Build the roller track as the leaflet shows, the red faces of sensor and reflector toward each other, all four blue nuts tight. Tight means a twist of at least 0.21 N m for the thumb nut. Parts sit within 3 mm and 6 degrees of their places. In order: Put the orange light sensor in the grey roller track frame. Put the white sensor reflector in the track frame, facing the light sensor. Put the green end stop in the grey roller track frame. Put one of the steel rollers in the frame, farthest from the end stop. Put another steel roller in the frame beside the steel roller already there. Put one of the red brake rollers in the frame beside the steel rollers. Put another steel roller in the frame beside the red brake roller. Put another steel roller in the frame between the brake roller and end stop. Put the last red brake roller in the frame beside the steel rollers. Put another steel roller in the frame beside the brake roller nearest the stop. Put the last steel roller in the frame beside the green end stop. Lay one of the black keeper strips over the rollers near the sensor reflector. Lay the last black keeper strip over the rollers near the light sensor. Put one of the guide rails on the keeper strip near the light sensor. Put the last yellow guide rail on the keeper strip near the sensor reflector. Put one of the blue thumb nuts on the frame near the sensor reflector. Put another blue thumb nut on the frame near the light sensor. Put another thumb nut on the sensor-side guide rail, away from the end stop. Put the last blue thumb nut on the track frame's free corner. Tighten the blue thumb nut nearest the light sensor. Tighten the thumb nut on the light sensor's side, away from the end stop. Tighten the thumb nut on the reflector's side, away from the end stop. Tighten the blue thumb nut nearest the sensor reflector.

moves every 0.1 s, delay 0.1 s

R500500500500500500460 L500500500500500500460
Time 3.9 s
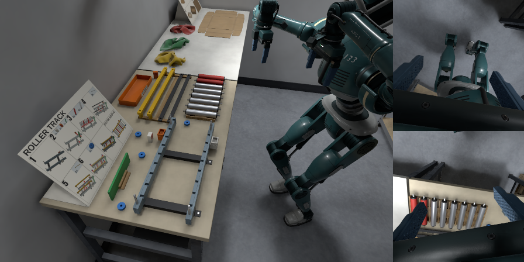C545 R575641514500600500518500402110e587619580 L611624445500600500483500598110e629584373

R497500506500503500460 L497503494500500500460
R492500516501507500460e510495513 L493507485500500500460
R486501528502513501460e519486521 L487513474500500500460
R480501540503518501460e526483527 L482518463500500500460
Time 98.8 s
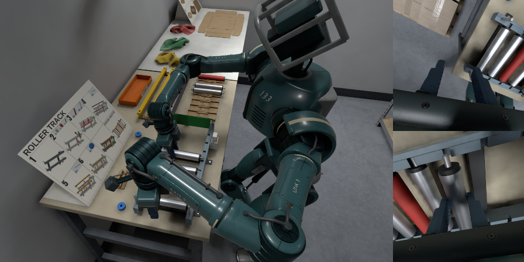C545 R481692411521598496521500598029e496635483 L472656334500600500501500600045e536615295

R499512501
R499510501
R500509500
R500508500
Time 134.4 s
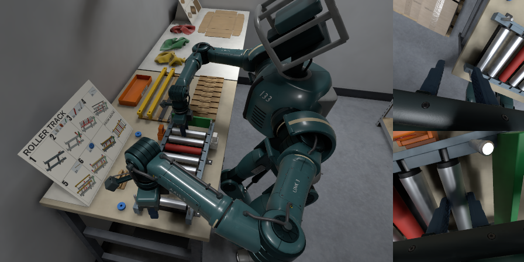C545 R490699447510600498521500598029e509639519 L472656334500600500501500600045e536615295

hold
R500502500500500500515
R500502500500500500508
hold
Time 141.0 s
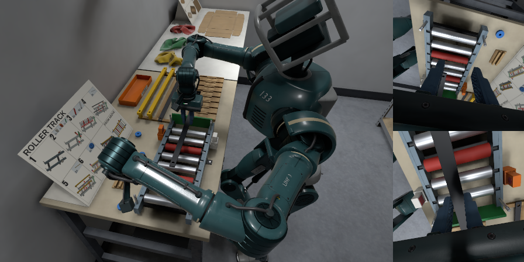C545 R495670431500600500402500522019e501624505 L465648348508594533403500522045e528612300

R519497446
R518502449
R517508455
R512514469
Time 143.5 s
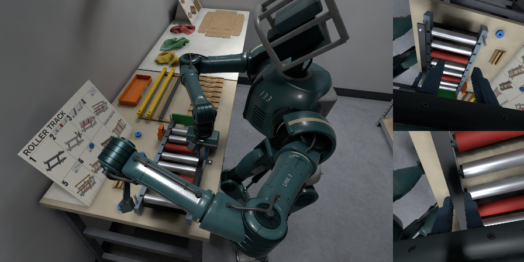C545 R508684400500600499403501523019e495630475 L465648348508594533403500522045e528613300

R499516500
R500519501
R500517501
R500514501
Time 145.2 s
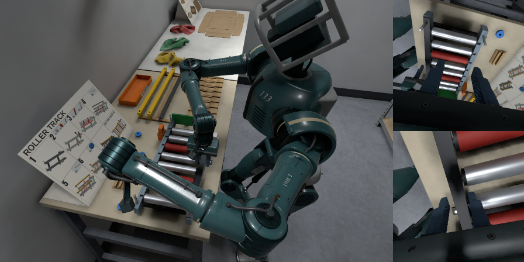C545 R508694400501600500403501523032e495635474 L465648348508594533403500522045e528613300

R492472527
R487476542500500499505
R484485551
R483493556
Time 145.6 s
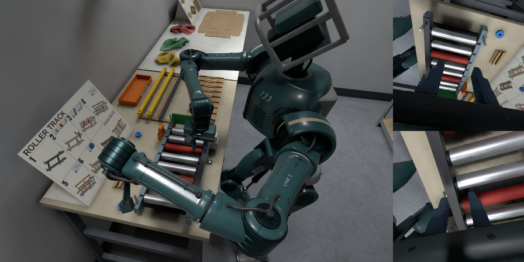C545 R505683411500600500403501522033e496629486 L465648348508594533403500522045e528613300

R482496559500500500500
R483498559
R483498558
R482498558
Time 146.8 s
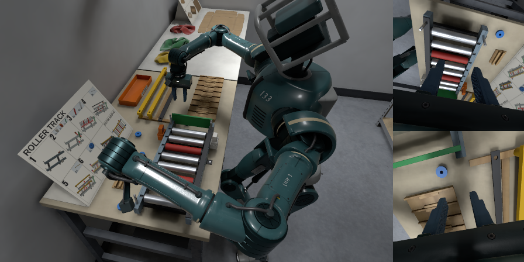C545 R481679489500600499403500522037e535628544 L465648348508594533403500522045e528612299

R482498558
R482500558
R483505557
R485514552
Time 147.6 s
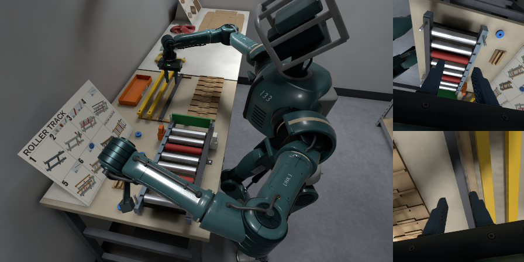C545 R469690531500600499403500523037e542631548 L465648348508594533403500522045e528612299

R499516501
R500510500
R500506500
R500504500
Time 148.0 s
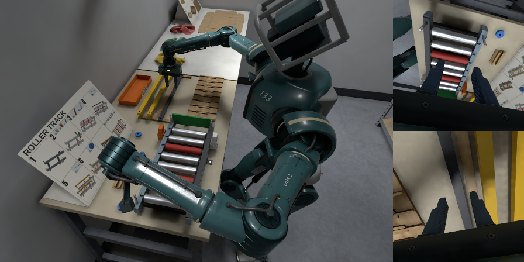C545 R469696532500600500403500522037e542632547 L465648348508594533403500522045e528612299

hold
R500500500
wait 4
R500500499
hold
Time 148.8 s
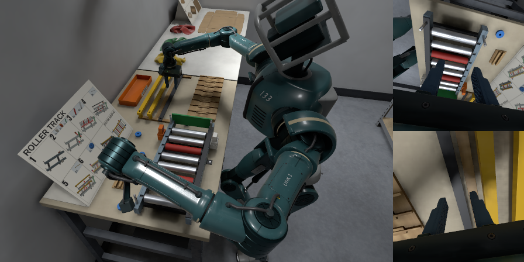C545 R469697532500600500403500522037e542632547 L465648348508594533403500522045e528612299

hold
hold
R500508500501500500500
R500516500501499500500
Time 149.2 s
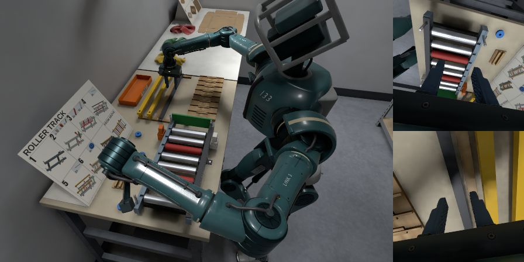C545 R468698532499600500403499522037e541633547 L465648348508594533403500522045e528612299

R500519500
R500518500
R500514500
R500510500
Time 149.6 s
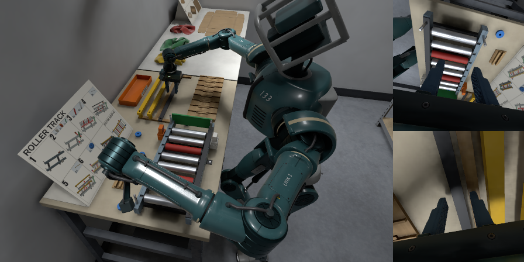C545 R469705532500600500402500522037e541634547 L465648348508594533403500522045e528612299

R500506500
R500504500500500500472
hold
hold
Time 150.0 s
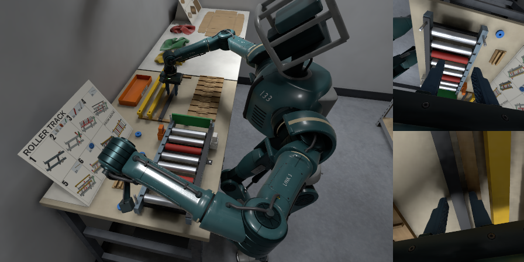C545 R469708532500600500402500522030e540635546 L465648348508594533403500522045e528612299

hold
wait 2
R500498499
R499490496
R496481490e496493499
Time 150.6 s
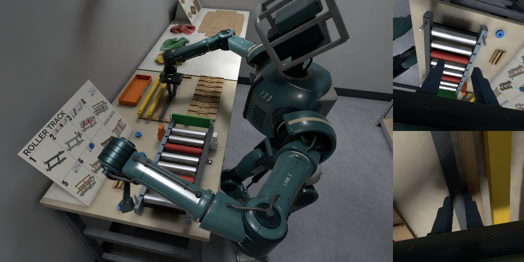C545 R469707531500600500402500522019e540635546 L465648348508594533403500522045e528612299

R492477473e488492495
R488478456e480494490
R485481446
R484484442
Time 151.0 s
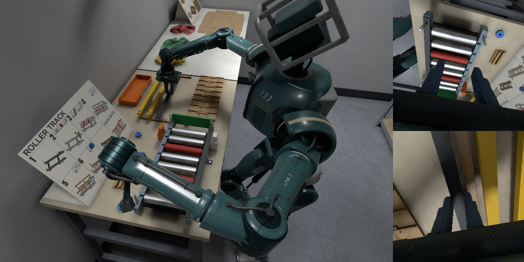C545 R465698518500600501402500522019e533632543 L465648348508594533403500522045e528612299

R484485440
R485486440
R487486439
R489486438
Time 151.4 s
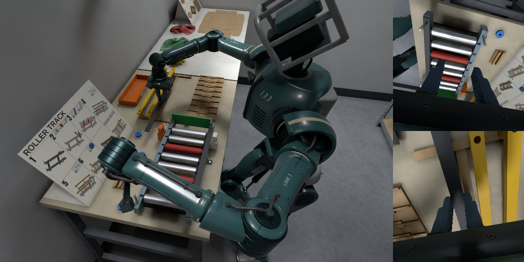C545 R459692496500600501402500522019e522632535 L465648348508594533403500522045e528612300

R493486440e472494468
R496485439e474490467
R500485438e476492464 Le501498500
R503486439500500501500
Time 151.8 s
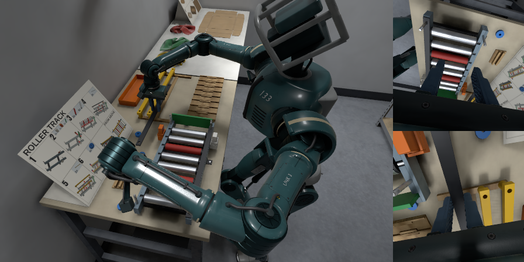C545 R455686469500600500402500522019e509630521 L465648348508594533403500522045e528613300

R506486438
R509487439
R511486439
R513487440
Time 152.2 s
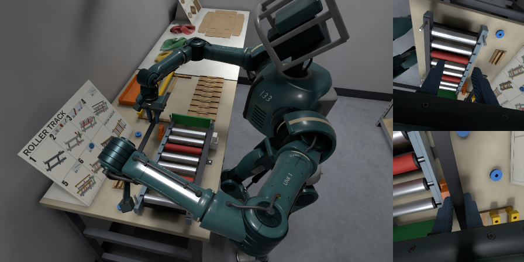C545 R458680443500600501402500522019e500627504 L465648348508594533403500522045e529612300

R513488442
R512490445
R510496455
R508501467
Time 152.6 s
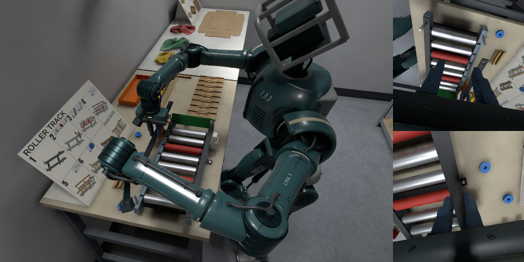C545 R463675418500600501402500522019e496625485 L465648348508594533403500522045e529612300

R504506482
R501509492
R500508498
R500505500
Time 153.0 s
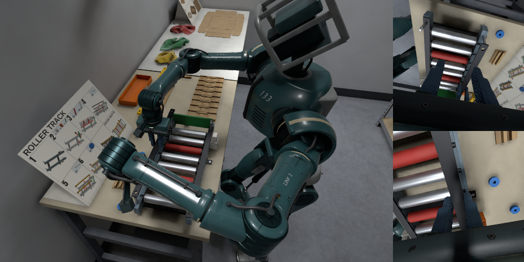C545 R465678408500600500402500522019e495626476 L465648348508594533403500522045e529612300

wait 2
R500500500
hold
R499500500
R495503503
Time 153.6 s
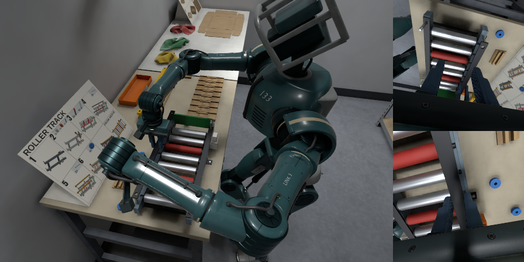C545 R465679408500600500402500522019e495626476 L465648348508594533403500522045e529612300

R492507505499500500500
R494508505
R497508502
R499507500
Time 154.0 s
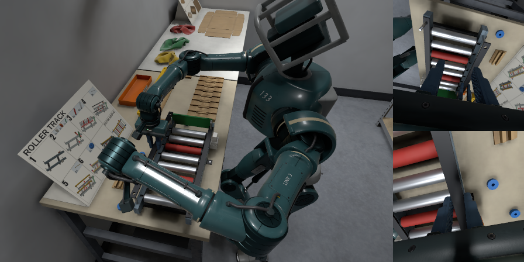C545 R463681410500600499402500522019e495628477 L465648348508594533403500522045e529612300

R500506500
R500505500
R500504500
R500502500
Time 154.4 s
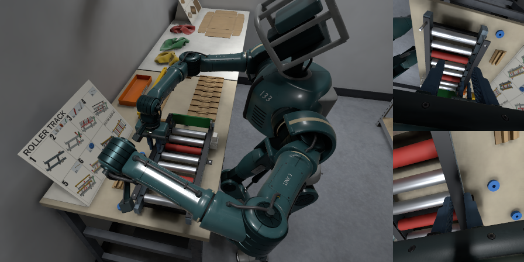C545 R462684410500600499402500522019e495629477 L465648348508594533403500522045e529612300

hold
hold
R500508500
R500515500
R500518500
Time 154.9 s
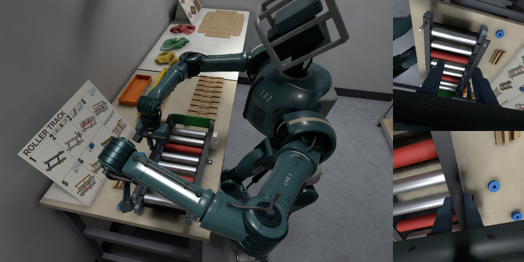C545 R462687410500600499402500522019e495631477 L465648348508594533403500522045e529612300

R500517500
R500514500
R500510500
R500506500
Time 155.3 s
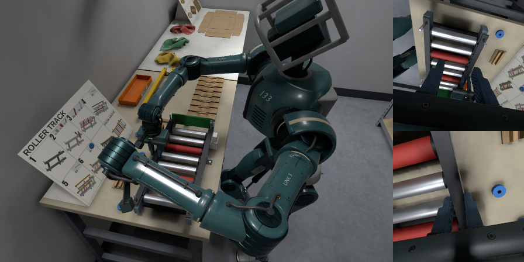C545 R462693410500600499402500522019e495634477 L465648348508594533403500522045e529612300

R500504500
hold
hold
hold
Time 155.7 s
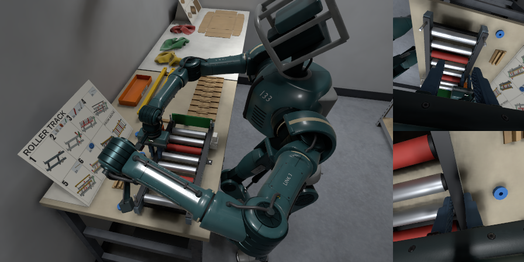C545 R462695410500600499402500522019e495635477 L465648348508594533403500522045e529612300

R500500500500500500515
R500500500500500500513
hold
hold
R500494501
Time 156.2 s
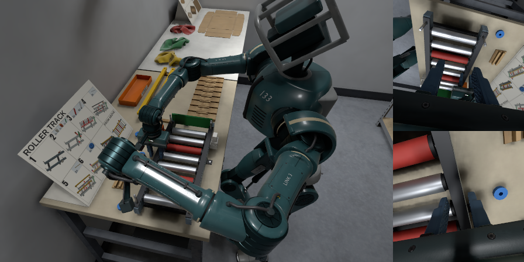C545 R462695410500600499402500522032e495635477 L465648348508594533403500522045e529612300

R500484502
R498475511
R496473528
R494478543500500499507
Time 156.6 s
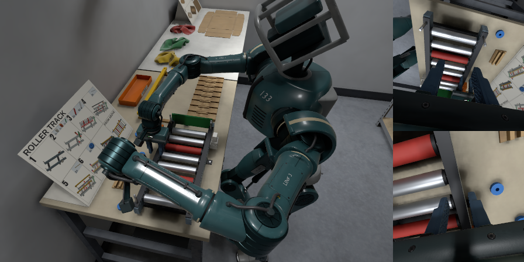C545 R462687413500600499402500522032e495630483 L465648348508594533403500522045e529612299

R491486554
R491494559
R491498560
R491500560
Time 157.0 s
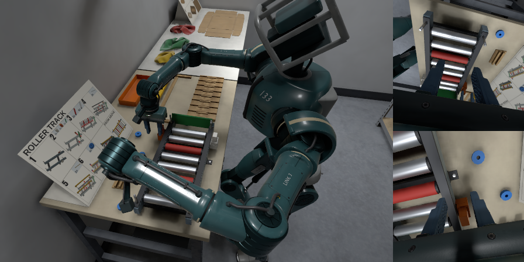C545 R458682437500600499402500522039e500628502 L465648348508594533403500522045e529612300

R491500560
R491500560
R491500560
R491500560
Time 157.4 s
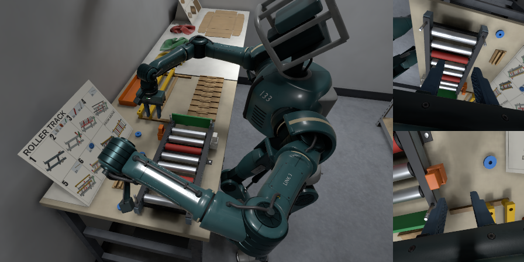C545 R455682463500600499402500522039e508628519 L465648348508594533403500522045e529612299

R491499560
R491499560
R492500560
R492500560
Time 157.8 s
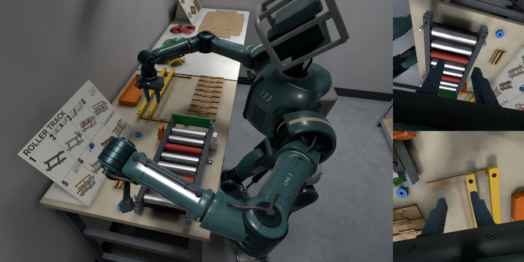C545 R451682488500600499402500522039e516629529 L465648348508594533403500522045e529612299

R491500559500501500500
R491500560
R492501559
R492504558501500500500
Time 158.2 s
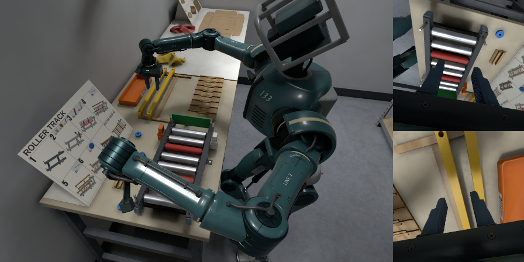C545 R447682514500600499403500522039e520629533 L465648348508594533403500522045e529612299

R492509554
R493515543
R495518527
R497518514
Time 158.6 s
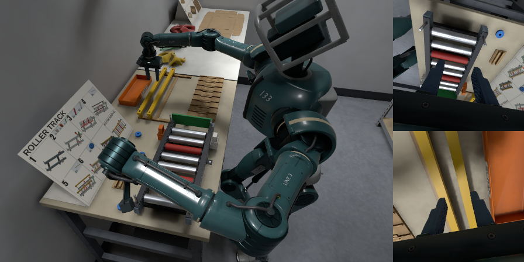C545 R444686534500600499403500523039e519630532 L465648348508594533403500522045e529612300

R499515506
R499510501
R500506500
R500503499
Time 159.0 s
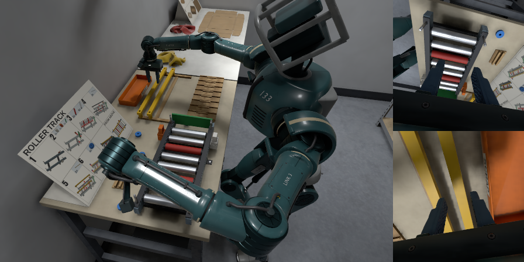C545 R444692538500600500403500522039e518633531 L465648348508594533403500522045e529612300

hold
hold
hold
R498506501500500499500
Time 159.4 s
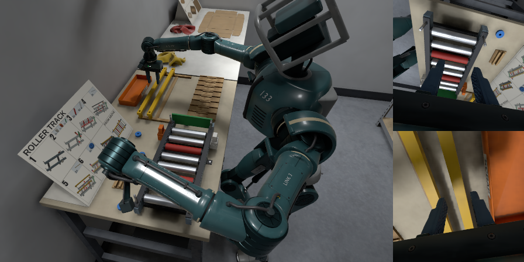C545 R444693537500600500403500522039e518633531 L465648348508594533403500522045e529612300

R497512501499499499500 L500500500501500500500
R498517501499499499500
R499518501
R499515500 L500500500
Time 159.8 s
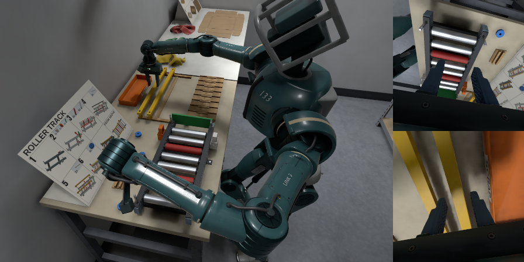C545 R443698538501600499402502522039e516635529 L465648348508594534403500522045e529612299

R500511500
R500507500
R500505500500500500470
hold
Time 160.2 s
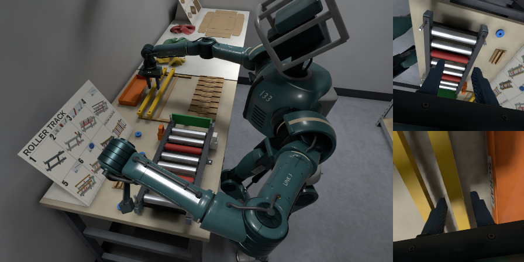C545 R443703538501600499402502522039e516637528 L465648348508594534403500522045e529612299

hold
hold
hold
hold
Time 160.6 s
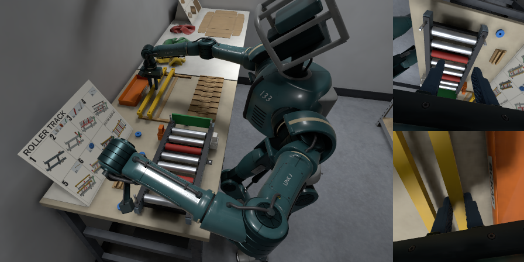C545 R443703538501600499402502522019e515637528 L465648348508594534403500522045e529612299

R500498500
R500489498
R501479494
R503471480e508483510
R506469466
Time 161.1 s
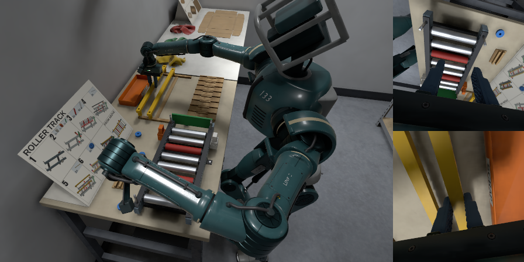C545 R443696534501600499402501522019e517633530 L465648348508594534403500522045e529612299

R508474452500500500500
R509482445
R510487442
R510488440
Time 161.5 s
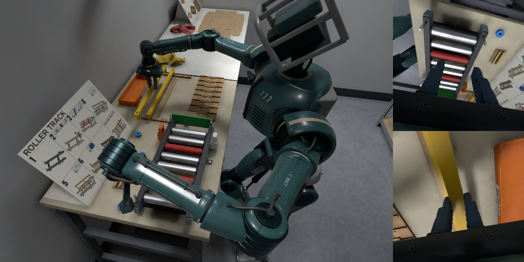C545 R447687515501600500402501522019e519630532 L465648348508594534403500522045e529612299

R510489440
R509489440500500500500
R509489440
R510489440
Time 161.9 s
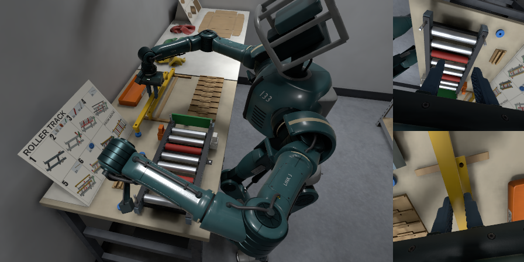C545 R451682486501600500402501522019e514628527 L465648348508594534403500522045e529612299

R510489439
R510489440
R510489440500500501500
R510489440e482493467
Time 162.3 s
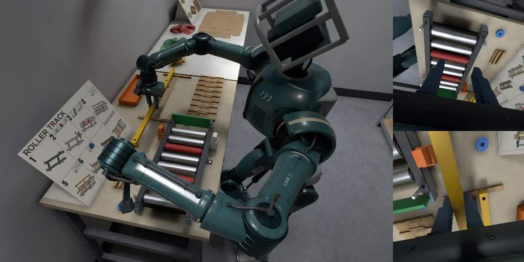C545 R456677460501600500403500522019e506627515 L465648348508594534403500522045e529612299

R510489441e483491464
R510490441
R510490440
R510489440
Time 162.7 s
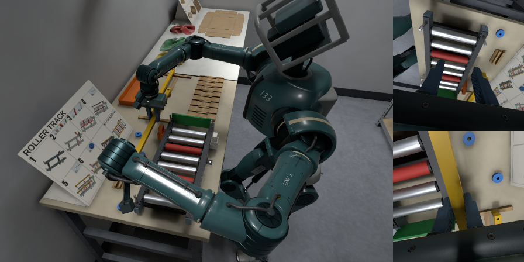C545 R459673437501600500403501522019e500624503 L465649348508594534403500522045e529612299

R510491443
R510494447
R508499458500500501500
R505503470
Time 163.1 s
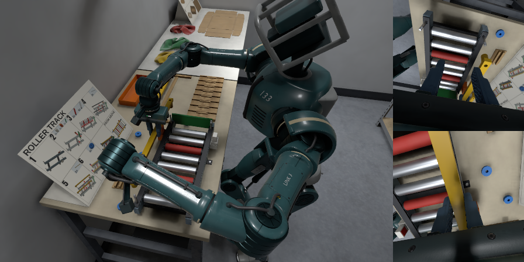C545 R464670414501600500402501522019e496622483 L465648348508594534403500522045e529612299

R502507484
R501509494
R501507499
R500504500
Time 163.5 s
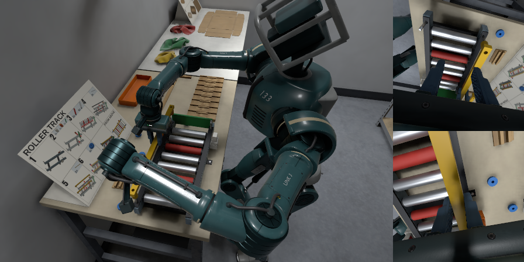C545 R465673407500600501402500522019e495623475 L465648348508594534403500522045e529612299

hold
hold
hold
R496503505499499500500
R493506510498499499500
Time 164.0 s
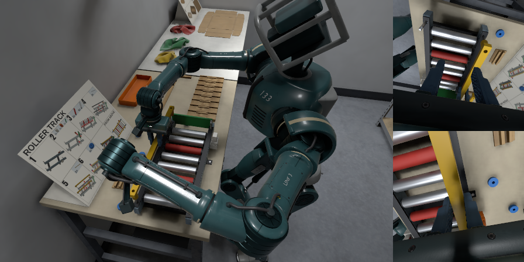C545 R465674407500600500402500522019e495623475 L465648348508594534403500522045e529612299

R494507509
R497507504
R499507501
R500507500
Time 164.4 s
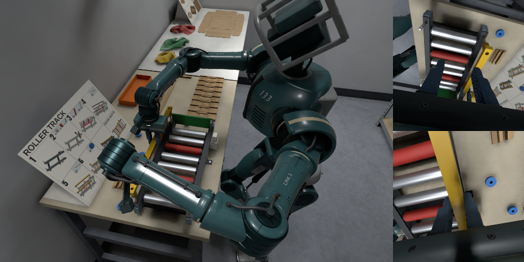C545 R462677410501600499402502522019e495626478 L465648348508594534403500522045e529612299

R500505500
R500504500
hold
hold
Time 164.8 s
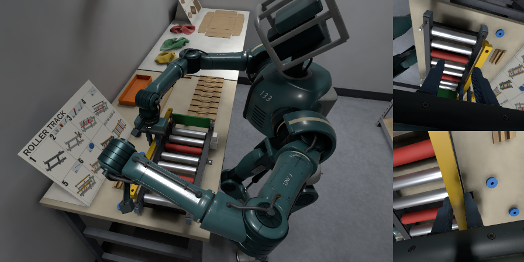C545 R462679410501600499402501522019e495627478 L465648348508594534403500522045e529612299

R500500500
hold
R500501500
R500507500
R500515500
R500522500
R500529501500499500500
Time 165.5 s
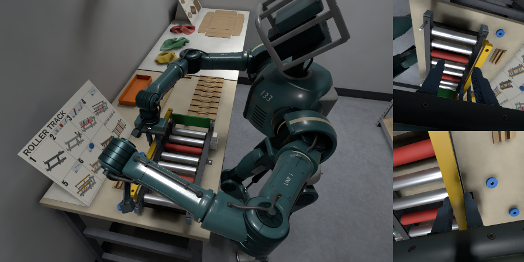C545 R462680410500600498402501522019e495628478 L466648349507594534403500522045e529612299

R499528501
R499509500
R499503500
R499503500500500500500
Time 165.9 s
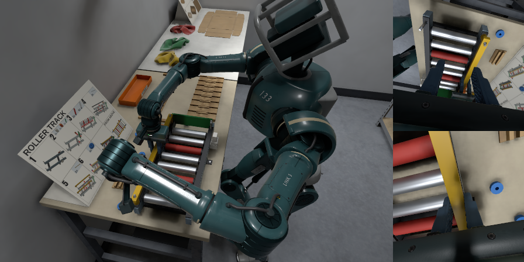C545 R463689411501600499402501521019e495631478 L465648348508594534403500522045e529612299

hold
R500501500
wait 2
R500501500501500500515
R500501500501500500513
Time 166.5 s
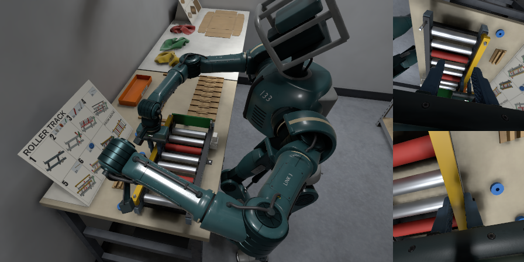C545 R462689410501600498402501521019e495632479 L465648348508594534403500522045e529612299

hold
hold
R500494500
R500484500
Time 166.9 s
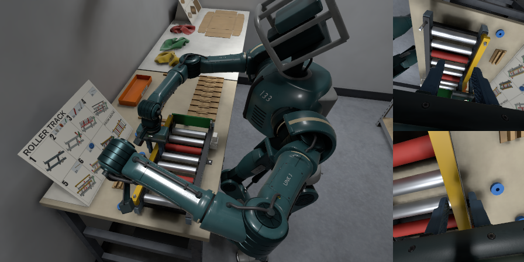C545 R463690410501600499402501521032e495631478 L465648348508594534403500522045e529612299

R499475508
R499470521
R498475537500500500507
R496486550
